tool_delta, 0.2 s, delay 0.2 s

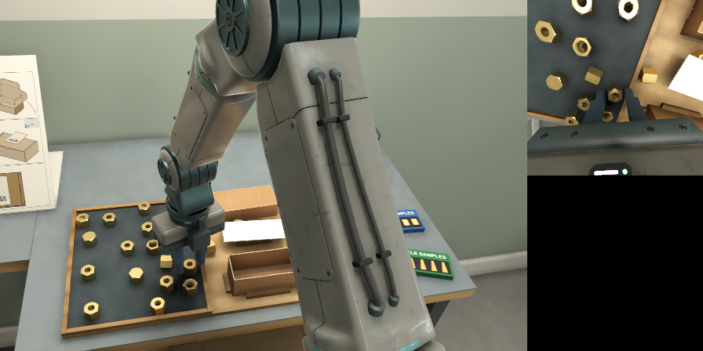R -73 669 539, 0 100 0, 83 0 56, 31. Base. Camera 1509, 6 65 76, 100 -9 0

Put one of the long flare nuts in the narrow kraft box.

R500500489500500500482 B500500500
